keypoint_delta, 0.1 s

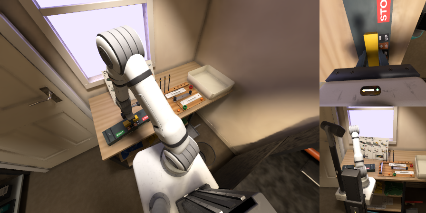R -218 703 389, -2 100 -1, 60 1 -80, 32. Base. Head -23 54. Camera 776, 0 81 59, 100 0 0

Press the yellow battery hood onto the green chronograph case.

R500501500521501475482500526 B500500500
